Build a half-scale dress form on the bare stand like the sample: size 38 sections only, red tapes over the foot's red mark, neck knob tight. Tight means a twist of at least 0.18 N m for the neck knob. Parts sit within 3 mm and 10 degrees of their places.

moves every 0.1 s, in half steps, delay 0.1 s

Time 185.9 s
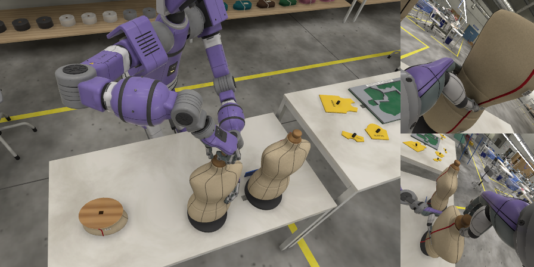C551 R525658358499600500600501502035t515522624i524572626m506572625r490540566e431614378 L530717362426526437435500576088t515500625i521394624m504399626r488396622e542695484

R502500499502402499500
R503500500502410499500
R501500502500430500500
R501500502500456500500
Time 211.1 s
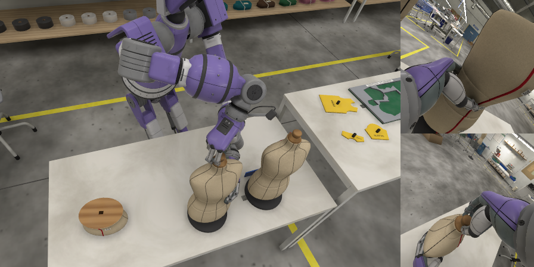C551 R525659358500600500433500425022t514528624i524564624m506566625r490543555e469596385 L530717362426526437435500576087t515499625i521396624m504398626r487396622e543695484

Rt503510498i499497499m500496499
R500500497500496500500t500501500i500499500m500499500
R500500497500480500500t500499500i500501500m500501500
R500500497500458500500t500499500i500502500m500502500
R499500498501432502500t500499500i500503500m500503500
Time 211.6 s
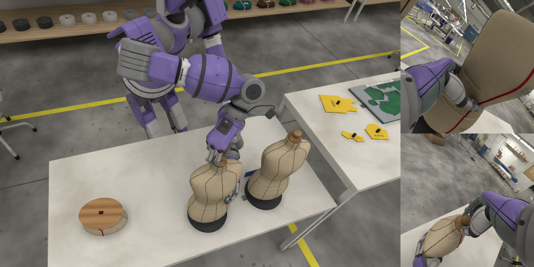C551 R525659358500600499446499416025t514525624i524565625m506566625r490543555e465596384 L530717362426526437435500576087t515499625i521396624m504398626r487396622e543695484

R500500500501410502500t500498500i500503500m500504500
R500500500500398500500t500498499i500503500
R497500500502400499500t500498499e399534481
R497500500503396500500t500499500i500502500m500501500r500499503
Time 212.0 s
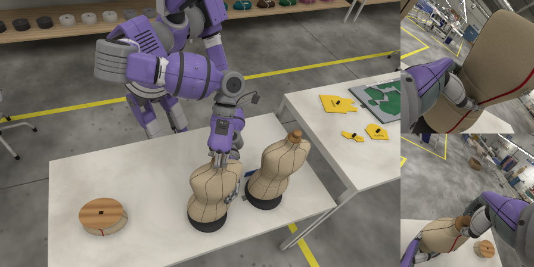C551 R525659358499600500503500400030t514523624i524568625m506570625r490543555e447599381 L530717362426526437435500576087t515499625i521396624m504398626r487396622e542695484

R499500498500396500500t501499501i500502501m500501501r500499505
R502502499500398500500i500503501r500500507
R500502500502400499500m500501500r500499506e442552494
R499500498502402499500m500501500r500499505
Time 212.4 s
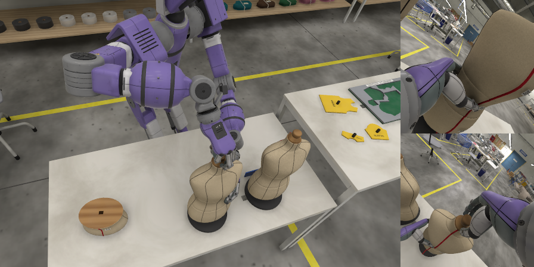C551 R525659358498600499572501430034t514522624i524571626m506571625r490542561e431609379 L530717362426526437435500576087t515499625i521396624m504398626r487396622e542695484

R500500497502404499500r500498504
R502498499502406499500
R502500499503408500500
R502500499503404500500
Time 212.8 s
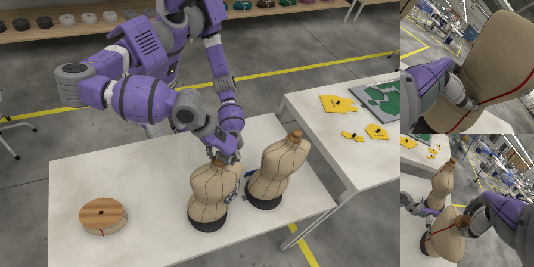C551 R525659358499600499600501493035t514522624i524572626m506572625r490540566e431614378 L530717362426526437435500576087t515499625i521396624m504398626r487396622e542695484

R502500499502400499500e564516482
R502500499502412499500
R502500499500432500500
R501498502500456500500
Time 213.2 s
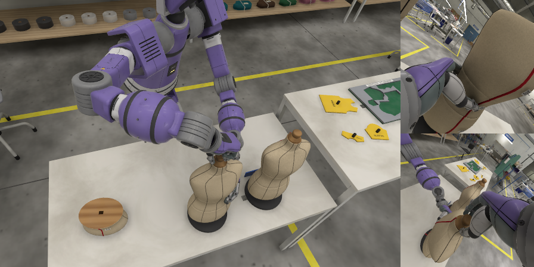C551 R525659358500600500583500556035t514522624i524572626m506572625r490540566e444616375 L530717362426526437435500576087t515499625i521396624m504398626r488396622e543695484

R500502500501480502500
hold
hold
Rt501501500i500499500m500499500
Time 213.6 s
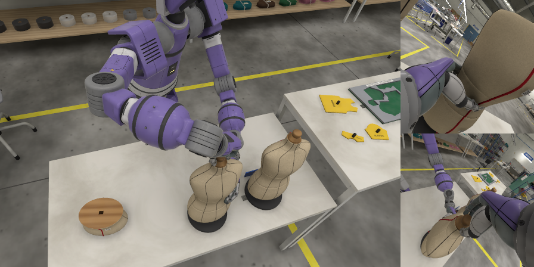C551 R525659358499600500574500567035t514522624i524572626m506572625r490540566e447616375 L530717362426526437435500576087t515499625i521396624m504398626r488396622e543695484

R501500502t501505500i500494500m500495500
R501500502499502498500
Rt500505500i500494500m500495500
R499500498500502500500t500504500i500494500m500495500
Rt500499500i500496500m500499500
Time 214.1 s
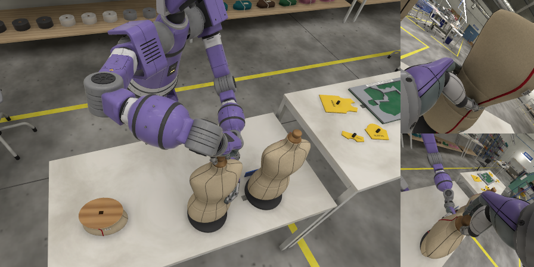C551 R526659358500600500574500567025t515526625i524566626m506568626r490540566e447616375 L530717362426526437435500576087t515499625i521396624m504398626r488396622e543695484

R499500498500504500500t500506498i499496498m500496498r500500499
R499500498500518500500t501514496i498494498m500493497r500500497
R499500498500536500500t502520494i498491497m499491496
R499500498498564501500t502518495r500500497
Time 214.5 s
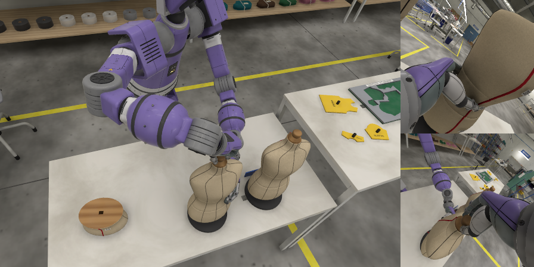C551 R526659358500600500580500559023t515528624i524564625m507567625r490540564e443616375 L530717362426526437435500576087t515499625i521396624m504398626r488396622e543695484

R499500498498588501500m499490496r500500497
R499500498499598498500
R499502498499596498500r500500497
R499502498500594500500r500501497
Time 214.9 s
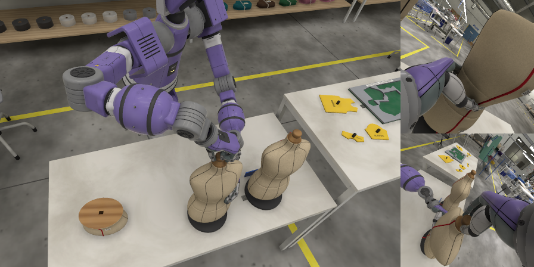C551 R526659358500600500600500500022t516528624i524564625m506567625r490540561e430613378 L530717362426526437435500576087t515499625i521396624m504398626r488396622e543695484

R499500498500590500500e494472511
R499502498500592500500
R499502498500594500500t501517495m500491497r500501498
R500500500500600500500e555454505
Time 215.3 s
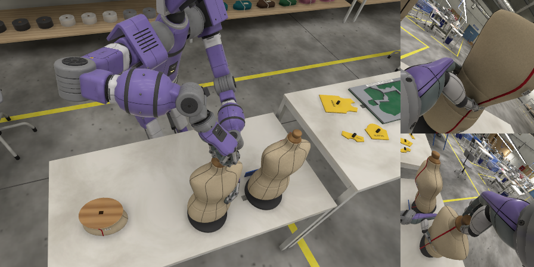C551 R525659358500600500578500438022t516528624i524564625m506567625r490541558e432605380 L530717362426526437435500576087t515499625i521396624m504398626r488396622e542695484

R500502500500604500500
R499502498500602500500t500517495r500501499
R499500498500604500500
R499500498501604502500e598476513
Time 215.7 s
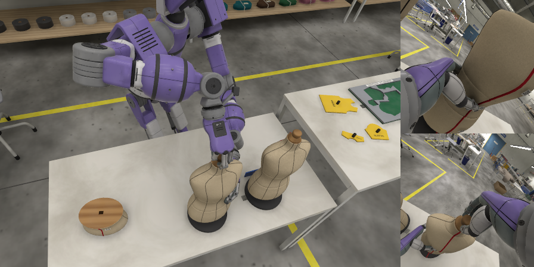C551 R525659358500600499514499401022t515528624i524564625m506566625r490542556e449595383 L530717362426526437435500576087t515499625i521396624m504398626r488396622e542695484

R499500498500606500500
R499502498500594500500
R497502500500574500500e563510506
R497500500500548500500t505518494m500493498r500501500
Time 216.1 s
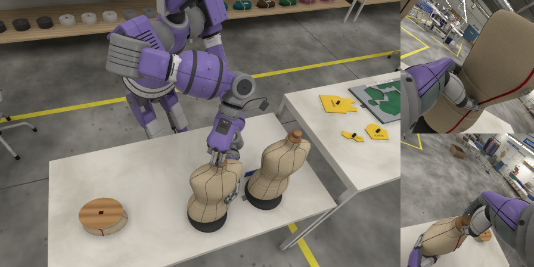C551 R526659358500600499446499416021t512528624i524563625m506565624r490543556e467595385 L530717362426526437435500576087t515499625i521396624m504398626r488396622e543695484

R497502500503522500500e515514495
R499502498503506500500
Rt507518495
hold
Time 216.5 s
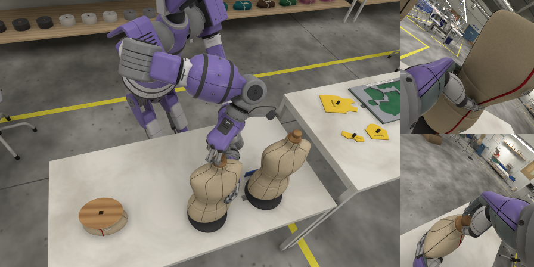C551 R525659358499600499433499426021t512528624i524563625m506565624r490543556e470596385 L530717362427526437435500576087t515499625i521396624m504398626r488396622e543695484

Rt504510498i499496499m500497500
R500500500t500501500i500499500m500499500
R500500500502490499500t500499500i500501500m500501500
R500502500502472499500t500499500i500502500m500502500
R500502500500448500500t500498500i500502500m500503500
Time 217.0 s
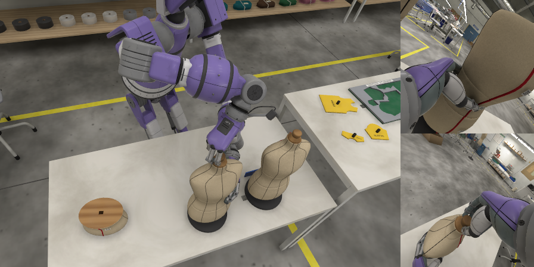C551 R525659358499600500438499422024t512526624i524564625m506565624r490543556e467596384 L530717362426526437435500576087t515499625i521396624m504398626r488396622e543695484

R499500498500422500500t500498500i500503500m500504500
R499500498502406499500t501495500i500507500m500505501r500498503
R500500500502398499500t502497500r500499505e399526481
R500500500502398499500t503498500r500499505
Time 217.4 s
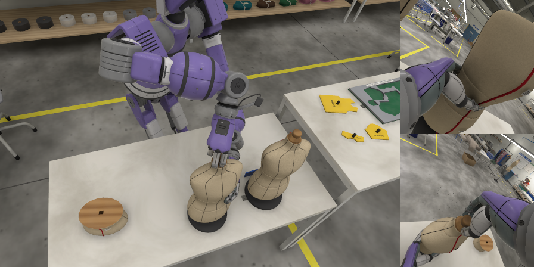C551 R525659358499600500492500400032t512522624i524569625m506570625r490542558e450598381 L530717362426526437435500576087t515499625i521396624m504398626r488396622e543695484

R500498500502396499500m500501500r500499506
R500498500502398499500 Lr499507502
R500500500500400500500r500498504
R500500497502400499500r500499502e449552493
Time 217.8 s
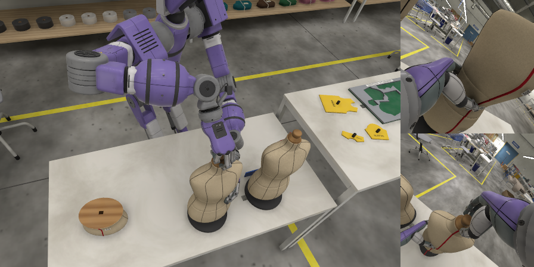C551 R525659358499600500563501423035t515522624i524572625m506571625r490541564e433607380 L530717362426526437435500576087t515499625i521396624m504398626r487396622e543695484

R500500497502402499500
R500500497502406499500
R502498499502408499500
R502500499502406499500
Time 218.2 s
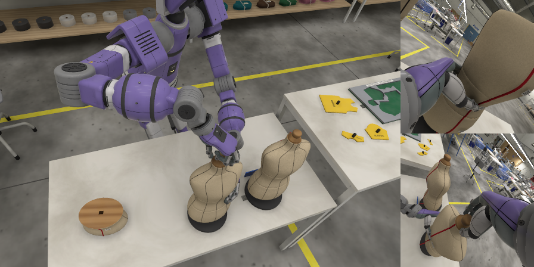C551 R525659358499600499600501492035t515521624i524572625m506571625r490540566e430614378 L530717362427526437435500576087t515499625i521396624m504398626r487396622e543695484

R500500497502404499500
R502500499503404500500
R503500500502418499500
R503500500500440500500
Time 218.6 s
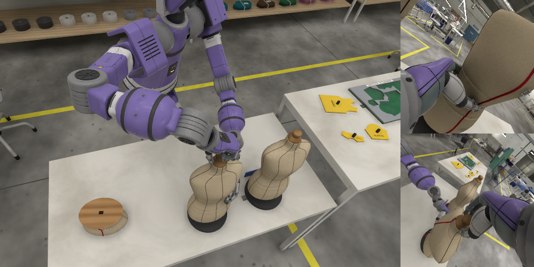C551 R525659358500600500586500550035t515521624i524572625m506571625r490540566e442616375 L530717362427526437435500576087t515499625i521396624m504398626r487396622e543695484

R500500500500466500500
hold
hold
hold
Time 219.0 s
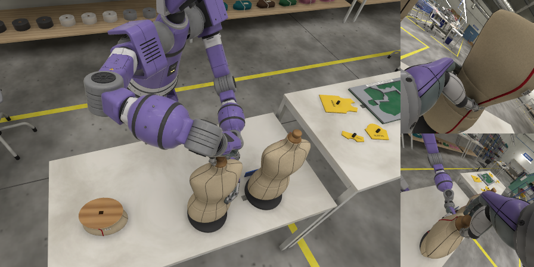C551 R525659358500600500574500567035t515521624i524572625m506571625r490540566e447616375 L530717362427526437435500576087t515499625i521396624m504398626r487396622e543695484

hold
Lr500506501
Rt500505500i500495500m500496500
hold
R502500499498502501500i500495500m500496500
Rt500504500i500494500m500495500
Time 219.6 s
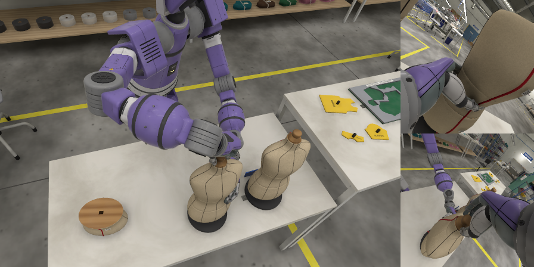C551 R526659358500600500574500567027t515525624i524568625m506568625r490540566e447616375 L530717362426526437435500576087t515499625i521396624m504398626r487396622e543695484

R500500500t500503500i500495500
R500500500500502500500t500501500i500499500m500501500
R499502498500506500500t501508498i499496498m500497498r500500499
R499502498500512500500t501509497m500496498r500500498
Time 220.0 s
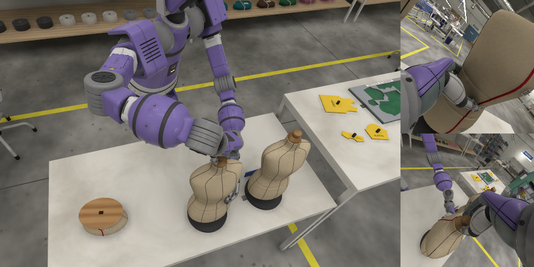C551 R526659358500600499576501565024t515527624i524566626m506567625r490540566e446615375 L530717362426526437435500576087t515499625i521396624m504398626r487396622e543695484

R500500500500524500500t501511497i499493498m500493498r500500497
R499500498500538500500t502511498m500492498e463506503
R499500498500548500500t503512498r500501498
R499500498500550500500t504514497i499494499m499491498r500501498
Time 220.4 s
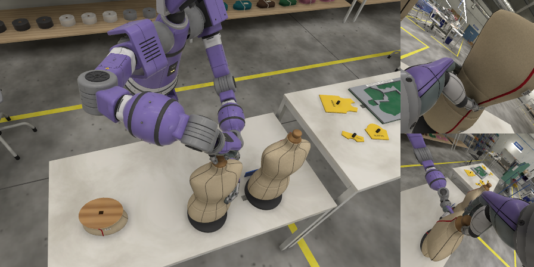C551 R526659358500600500587501549023t513528624i524564625m507567625r490540563e440616375 L530717362426526437435500576087t515499625i521396624m504398626r487396622e543696484

R499500498500550500500t505515496i498493498m499490497
R499500498500550500500
R499502498500550500500t506517495i498492498m499489496r500500499
R499500498500550500500
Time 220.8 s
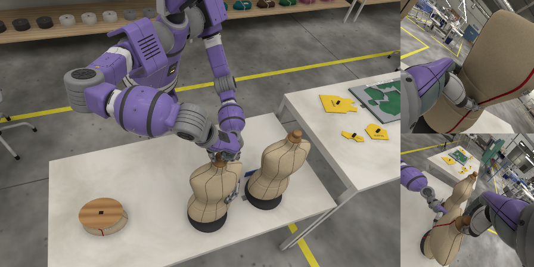C551 R526659358500600500599500514022t512528624i524564625m507567625r490541561e432615377 L530717362426526437435500576087t515499625i521396624m504398626r487396622e543695484

R499500498498550501500t506519494i498491497m499488495r500501498
R499500498498550501500t506520494i498490497
R499500498500542500500t507521493m499487495
R499500498500530500500t507522493i498489497
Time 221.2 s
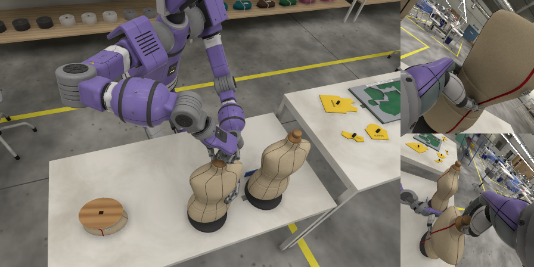C551 R526659358500600499598500478022t513528624i524564625m507567625r490542559e429612379 L530717362426526437435500576087t515499625i521396624m504398626r487396622e543695484

R499500498501522502500t507524492m499487495r500500499
R500500500500518503500
R500500500500516503500t507526490i498487495m499487495
R500500500501516502500
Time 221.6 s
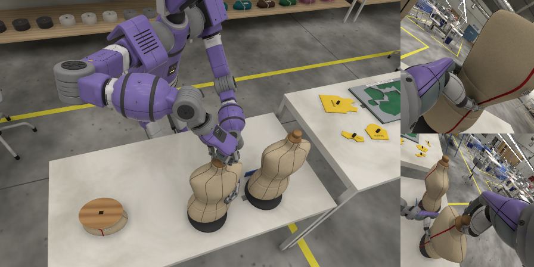C551 R526659358500600499593500463021t513528624i524563626m506566625r490542558e429611379 L530717362426526437435500576087t515499625i521396624m504398626r487396622e543695484

R500500500500518500500t508528489i497486495m499487495r500500499
R500500500500518500500e504500499
R500500500501518502500t508530488i497485495m500486495r500501499
R500500500501516502500
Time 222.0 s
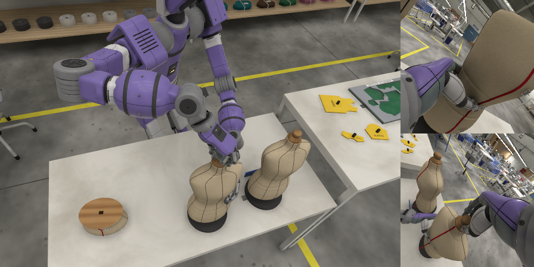C551 R525659358501600499588499452020t513529624i524563625m505565624r490542557e429611379 L530717362426526437435500576087t515499625i521396624m504398626r487396622e543696484

R500500500501516502500t509531487i497484494m500485495r500501499
R500500500501518502500t509532486i496484494m499485494
R500500500501518502500
R500500500500518503500
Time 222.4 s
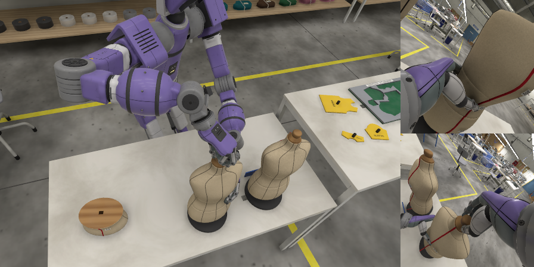C551 R525659358501600499581499441020t513529624i525563625m506565624r490543556e430609380 L530717362426526437435500576087t515499625i521396624m504398626r487396622e543695484

R502500499501518502500
R502500499501518502500
R499500498501518502500
R499500498501518502500
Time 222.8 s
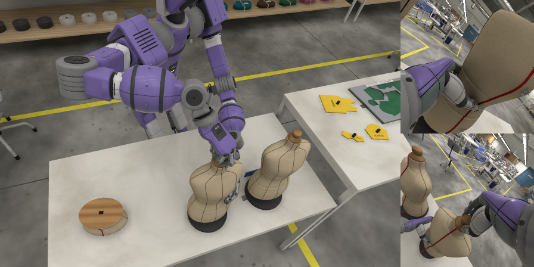C551 R525659358501600499573499432020t513529624i525563625m505565624r490543556e432607380 L530717362426526437435500576087t515499625i521396624m504398626r487396622e543695484

R500500500500500500500t511533486r500500499
hold
hold
L500500500
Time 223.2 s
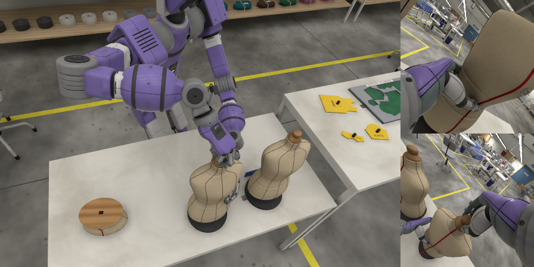C551 R525659358501600498573498431020t514529624i524563625m505564624r490543556e431607380 L530717362426526437435500576087t515499625i521396624m504398626r487396622e543695484

hold
hold
R500500500501504502500
R502500499501510502500
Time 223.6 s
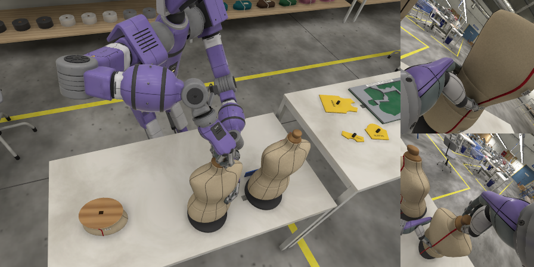C551 R525659358501600499572498431020t514529624i524563625m505564624r490543555e431607380 L530717362426526437435500576087t515499625i520395624m504398626r487396622e543696484

R502500499501514502500i496483493m501486495
R500500500500514500500
R500500500500510500500
R500500500503508500500
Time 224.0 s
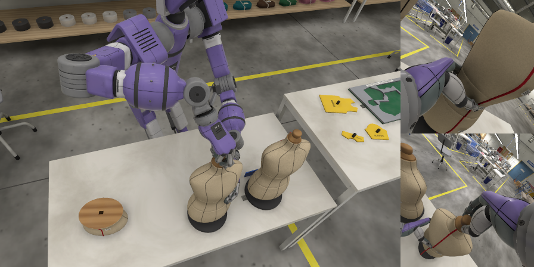C551 R525659358501600498567498426020t513529624i523564625m506565624r490543555e432606380 L530717362426526437435500576087t515499625i520395624m504398626r487396622e543695484

hold
hold
R501500502501502502500t508524492i499487496m499490497 Lt501476500i501507502m499508500r500505501
Rt502507498i500496499m500497499 Lt500493501i500502501m500502500r500501500
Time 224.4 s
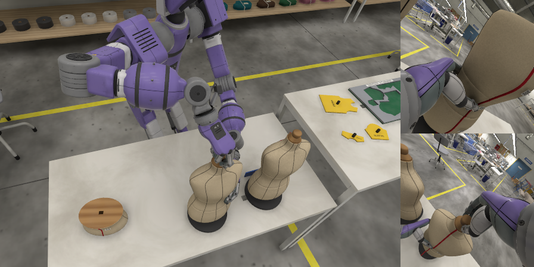C551 R525659358501600499565498424020t513529624i523564625m507565624r490543555e433606380 L530717362426526437435500576087t515499625i520395624m504398626r487396622e543695484

Rt500499500i500501500m500501500 Lt500501500i500499500m500499500r500499500
Rt500499500i499502500m500502500 Lt500501500i500499499m500499500r500498500e507496499
Rt501499500i499502500m500503500 Lt500501500i500500499m500498500r500498499
Rt501498500i499502500m500503500 Lt500501501i500498499m500497500r500497499
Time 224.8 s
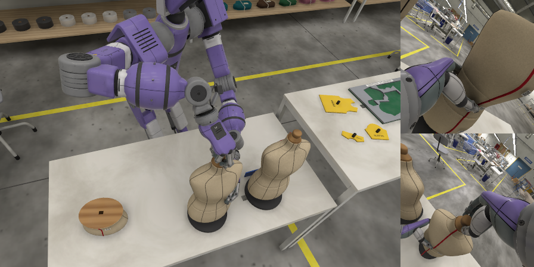C551 R525659358501600499565499424025t512526624i523566626m506566624r490543555e433606380 L531717362427526437435500576093t514502625i520392623m504397626r487394622e544695484

Rt502494500i500506500m500506501r500499502 Lt501507499i501494496m500493498r500494497
Rt502488500i501511500m500512501r500498506 Lt501519493i501486490m500488494r500491495
Rt502485500i501515500m500516501r500497507 Lt501521491i502477482m500484490r500484489
Ri501512500r500498506 Lt503519490i501484486m500489492r500488491
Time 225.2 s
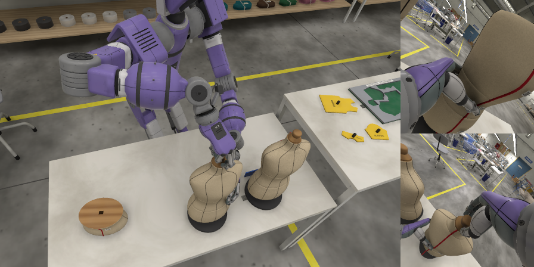C551 R525659358501600499565499424041t514518624i523574626m507575625r490542559e433606380 L530717362426526437435500576096t515514622i520385619m503387622r487387618e544695484

Rm500506500r500499505 Lt501510494i500493494m500493495r500493495
Lt499504497i500503503
Ri500501500 Lt498501498i500505505
Rr500500501 Li500505504
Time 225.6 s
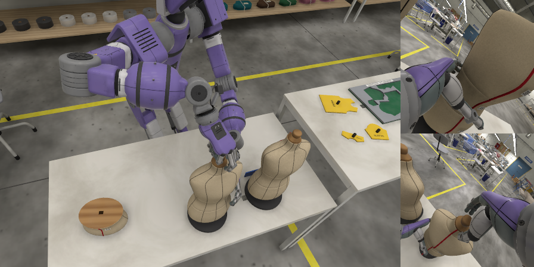C551 R525659358501600499565499424059t515509624i524583626m507584626r490540565e433606380 L530717362426526437435500576096t516528614i521374611m503378615r487377611e544695484

hold
hold
R500498500 L501500502t500501500e508496501
Le511494501
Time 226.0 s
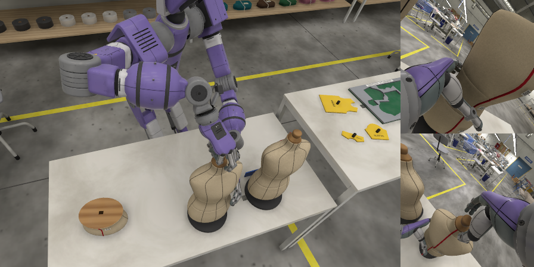C551 R525659358501600499565499424060t515509624i524584626m507584626r490540566e433605380 L530717362426526437435500576096t515528613i521378613m503378615r487377611e544695484

hold
Lt500499500e510496499
R500498500 L501500502t500499500
L503498500
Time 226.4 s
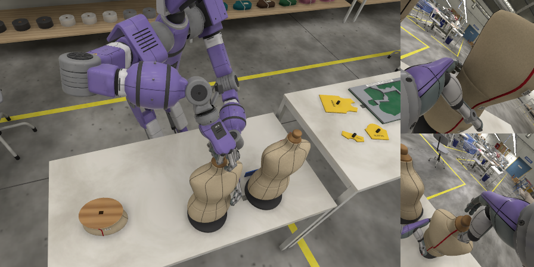C551 R525658358501600499565499424060t515509624i524584626m507584626r490540566e433605380 L530717363427526437435500576096t515529613i521378613m503378615r487377611e547694484

R500494500 L503498503
R499488498 L511496509t500501500
R499476498 L521492521
R493458498500498500500 L537486534e540496534
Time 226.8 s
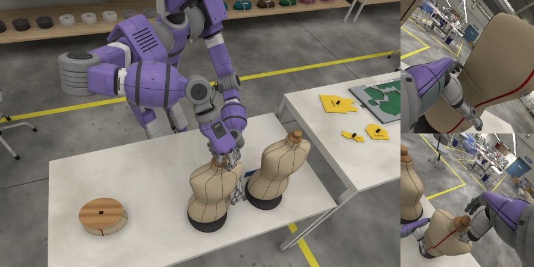C551 R525656358501600499565499424060t515509624i524584626m507584626r490540566e433605381 L532717364427526437435500576096t515528613i521378613m503378615r487377611e549694487

R485444497 L543484547e549494548
R469440492 L534486563e551498565
R458440488 L518490577
R453442488 L501492581
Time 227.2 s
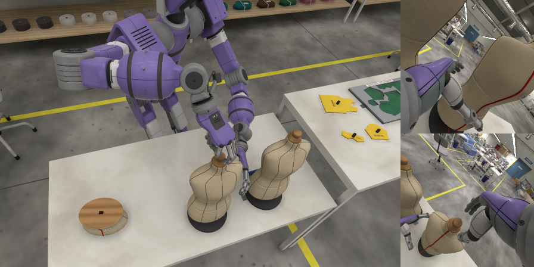C551 R521645357501600499565499424059t515509624i524584626m507584626r490540566e428604383 L540714376427526437435500576096t515529613i521378613m503378615r487377611e560693500

R455446488 L490494580
R458454488 L486498573
R465462490 L490496559498502501500
R475470492 L492496546
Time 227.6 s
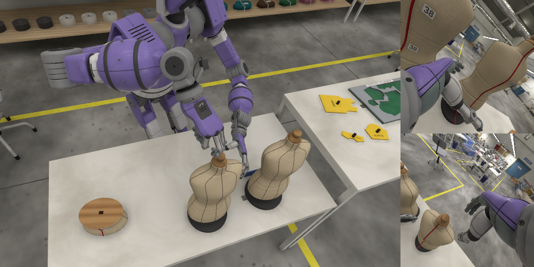C551 R511634354501600499565498424059t515509624i524584626m507584626r490540566e422605385 L539713392427526437435500576096t515529613i521378613m503378615r487377611e560697516

R482478494 L493498535
R489488496 L494500518
R496496498 L500500506
hold
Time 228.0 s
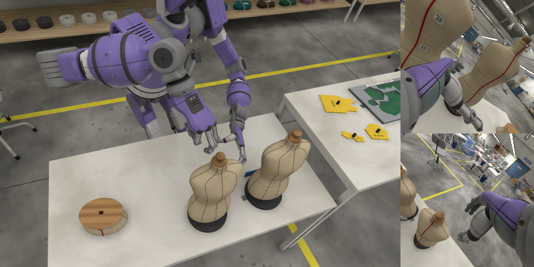C551 R508630353501600499565499424059t515509624i524584626m507584626r490540566e420605385 L538713398426526437435500576096t515529613i521378613m503378615r487377611e559698521

hold
hold
hold
hold
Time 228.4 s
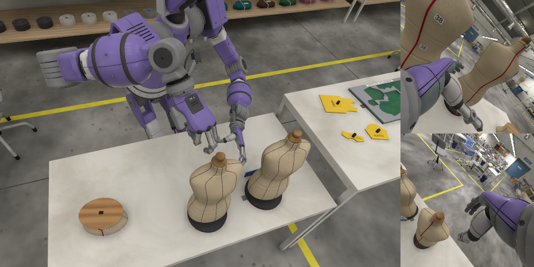C551 R508630353501600499565499424059t515509624i524584626m507584626r490540566e420605385 L538713398426526437435500576096t515529613i521378613m503378615r487377611e560698521

hold
hold
hold
hold
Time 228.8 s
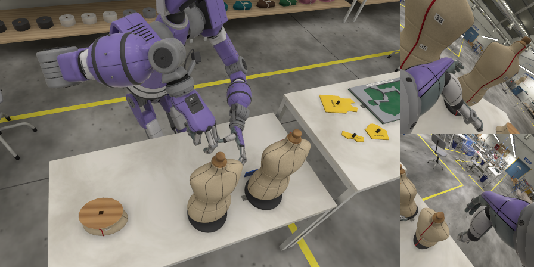C551 R508630353501600499565499424059t515509624i524584626m507584626r490540566e420605385 L538713398426526437435500576096t515529613i521378613m503378615r487377611e560698521

hold
hold
hold
hold
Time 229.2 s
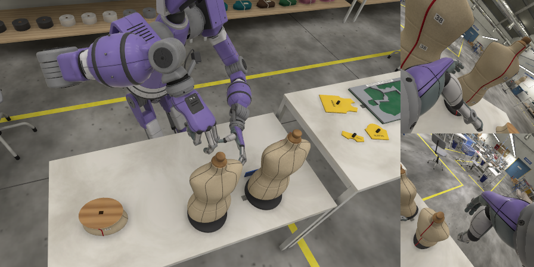C551 R508630353501600499565499424059t515509624i524584626m507584626r490540566e420605385 L538713398426526437435500576096t515529613i521378613m503378615r487377611e560698521

done
